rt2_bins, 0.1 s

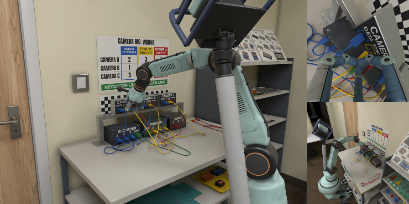R 585 148 1021, 58 -1 -82, 38 -88 28, 2, tips 0 -9 133, 7 4 129, -8 7 133. Base. Camera -403 773 1296, 77 -61 -20, -62 -79 0

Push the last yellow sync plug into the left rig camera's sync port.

0 129 128 128 128 128 128 255 128 128 128 128 128 128 128 128 128 128 128 128
